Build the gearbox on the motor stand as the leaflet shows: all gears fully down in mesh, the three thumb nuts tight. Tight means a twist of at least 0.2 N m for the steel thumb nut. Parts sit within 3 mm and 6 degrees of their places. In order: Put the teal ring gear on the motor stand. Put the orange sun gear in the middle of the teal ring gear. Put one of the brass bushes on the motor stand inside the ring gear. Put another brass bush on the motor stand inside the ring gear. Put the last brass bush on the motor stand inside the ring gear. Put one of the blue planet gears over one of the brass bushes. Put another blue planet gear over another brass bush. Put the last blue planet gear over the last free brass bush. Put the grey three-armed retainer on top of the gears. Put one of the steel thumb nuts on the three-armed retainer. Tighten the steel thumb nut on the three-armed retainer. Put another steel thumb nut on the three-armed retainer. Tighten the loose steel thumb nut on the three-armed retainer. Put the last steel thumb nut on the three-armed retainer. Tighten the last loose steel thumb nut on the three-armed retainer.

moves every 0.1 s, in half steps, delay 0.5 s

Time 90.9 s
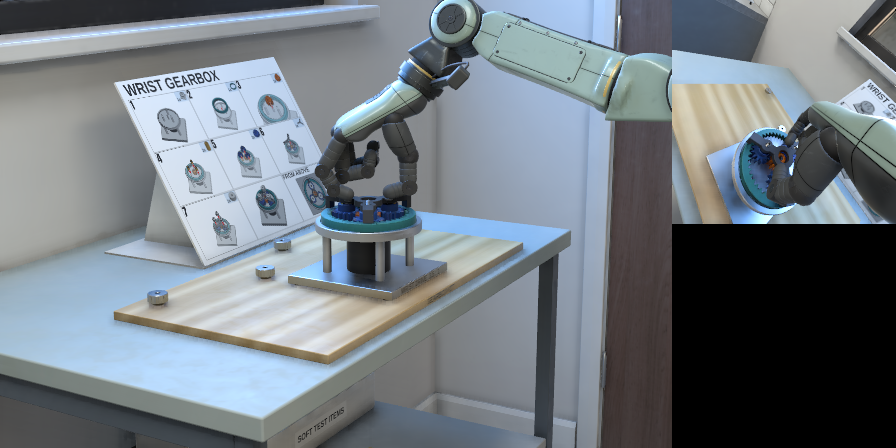C514 R509582618499600499400499502026t522525629i522587631m508552585r487549576e610540576

R500458500
R500466500
R500480500
R500492500
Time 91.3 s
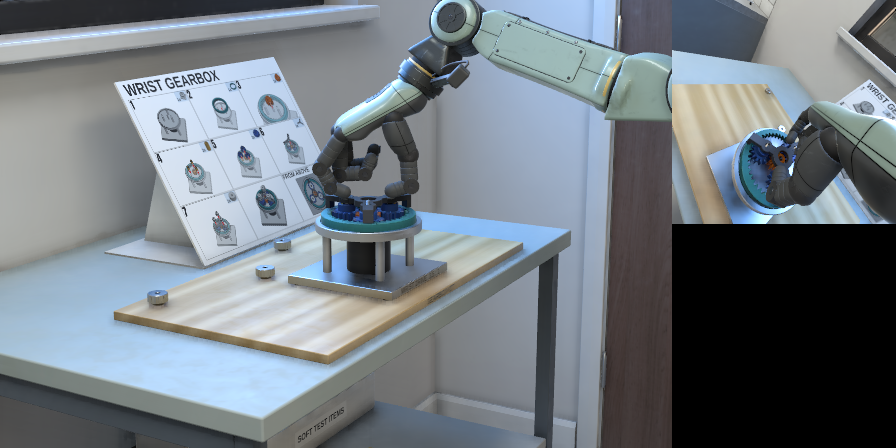C514 R509580618499600499400499502027t522525629i522588630m508553589r487548579e609540576

hold
hold
hold
Rt500498504i500504506m499500505
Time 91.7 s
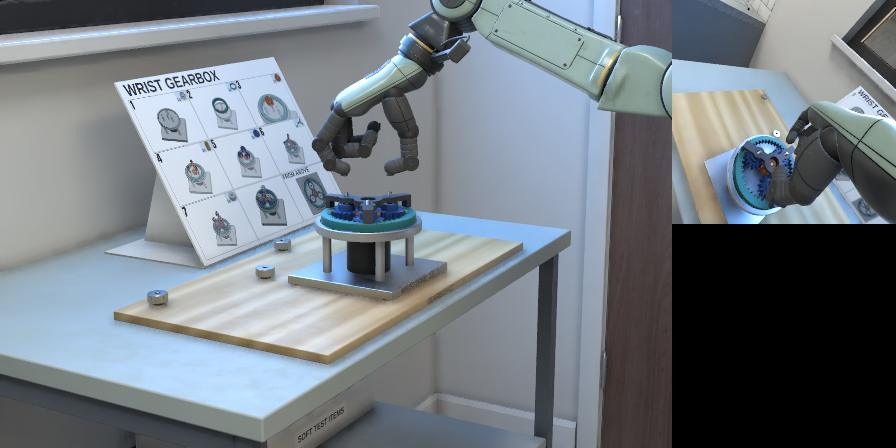C514 R509573618499600499400499502027t522525629i522588630m508553589r487548580e608540577

Rt500488515i501515517m499501524
Rt499475519i504528519m498526549
Rt501469514i507529511m500564552
Rt498475504i507519502m501562533
Rt498487499i505507499m502541510
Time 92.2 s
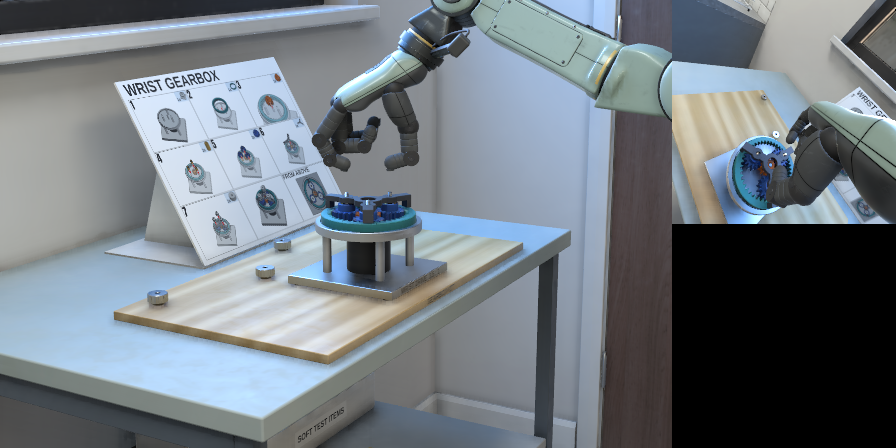C514 R509572618499600499400499502028t522524630i522589632m508553590r487548580e608540577

Ri502502499m501520500
hold
Rt499499500
R500498500t499501500i501500500m500497500
